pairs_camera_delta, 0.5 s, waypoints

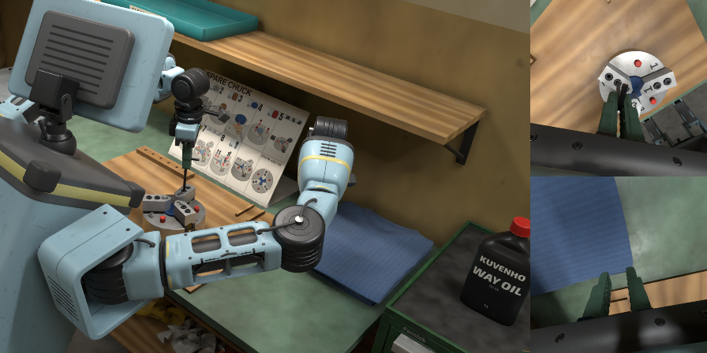R 120 84 1344, -11 86 50, -65 32 -69, 22. L -197 -35 1414, -11 86 50, -3 50 -87, 6. Base. Camera 893, 11 -86 -50

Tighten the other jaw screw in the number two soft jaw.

R: position x=+0 y=+0 z=+0 | L: position x=-2 y=-2 z=+3 rotation rx=+7.7 ry=-58.8 rz=-34.2 grip=-6 | base forward=+0 left=+0 turn_left=+0.0
